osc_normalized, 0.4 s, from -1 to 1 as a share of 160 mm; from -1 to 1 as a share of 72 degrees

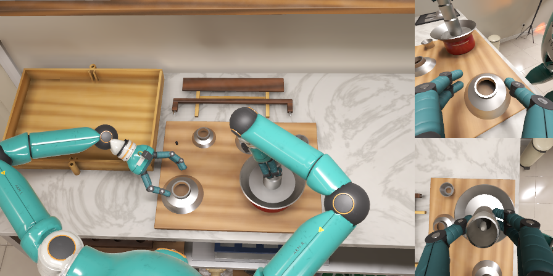R 484 -203 1061, 11 -33 -94, -95 -31 0, 32, tips 0 -26 146, 12 23 146, -12 24 146. L 408 75 963, -10 -84 -53, -97 20 -13, 74, tips 0 46 145, 12 -45 146, -12 -45 146. Base. Camera -143 -283 2282, 46 20 -86, 28 -96 -7

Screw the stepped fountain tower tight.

[0.010, -0.006, -0.023, 0.002, 0.001, -0.673, 0.74, 0.000, 0.053, -0.024, 0.000, -0.047, -0.016, 0.000, -0.047, -0.017, 0.000, 0.000, 0.000, 0.000, 0.000, 0.000, -0.18, 0.000, 0.000, 0.000, 0.000, 0.000, 0.000, 0.000, 0.000, 0.000, 0.000, 0.000, 0.000]
